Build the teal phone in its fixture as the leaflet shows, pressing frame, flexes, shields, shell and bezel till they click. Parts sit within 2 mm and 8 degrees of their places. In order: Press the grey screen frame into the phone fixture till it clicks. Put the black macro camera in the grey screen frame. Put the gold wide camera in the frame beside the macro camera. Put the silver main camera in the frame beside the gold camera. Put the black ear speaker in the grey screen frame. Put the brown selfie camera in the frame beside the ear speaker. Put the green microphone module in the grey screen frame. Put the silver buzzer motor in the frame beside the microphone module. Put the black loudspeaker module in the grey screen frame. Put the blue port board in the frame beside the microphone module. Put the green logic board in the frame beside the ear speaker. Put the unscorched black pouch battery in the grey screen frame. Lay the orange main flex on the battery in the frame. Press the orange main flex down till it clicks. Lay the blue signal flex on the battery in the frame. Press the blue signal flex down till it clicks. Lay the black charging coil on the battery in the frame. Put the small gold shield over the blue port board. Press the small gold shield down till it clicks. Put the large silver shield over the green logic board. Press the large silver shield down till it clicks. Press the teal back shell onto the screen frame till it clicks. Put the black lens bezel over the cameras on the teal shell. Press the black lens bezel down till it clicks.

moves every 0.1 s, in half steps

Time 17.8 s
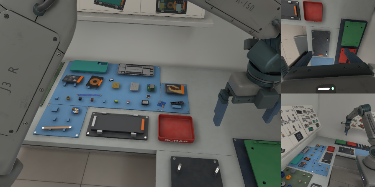C542 R561604341500600500599500510110e482512319

hold
B504500500
B516500500
B531500500
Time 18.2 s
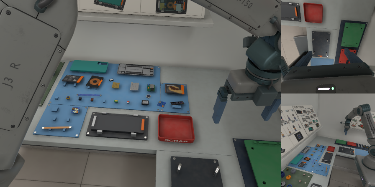C542 R561604344500600500599500510110e482512321

B544500501
B553500501
B558500501
B559500501
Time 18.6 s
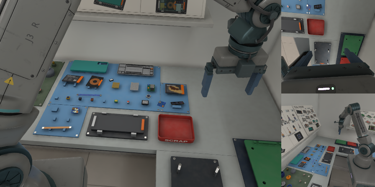C542 R558604368500600500599500510110e480512343

B554500501
B545500501
B533500501
B518500500
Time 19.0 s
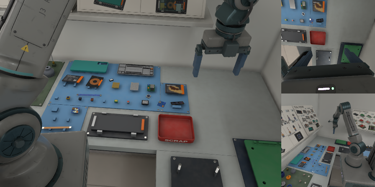C542 R556604386500600500599500511110e478512363

hold
hold
hold
hold
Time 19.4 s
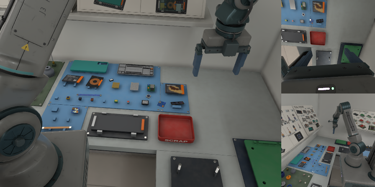C542 R556604386500600500599500511110e478512364

hold
hold
R487500505
R472500514502502500495
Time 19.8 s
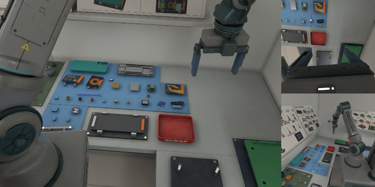C542 R555604387500600500599500510110e477511364

R450498523504504499500
R431498532506504501494
R415500540508506500500
R406500546510506500497
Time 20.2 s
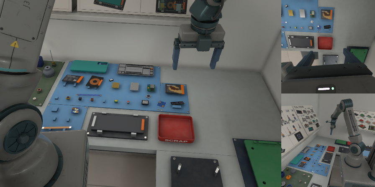C542 R539604394501600505600499506099e468506362

R400500547510506500500
R400500547508506500500
R400500547509506502500
R400498547509506502495
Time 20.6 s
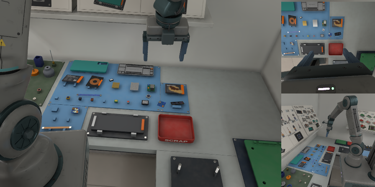C542 R520604403501599511600499502099e456500356

R404498546508508500500
R407500543508508500500
R416500539509506502500
R432500534509506502500
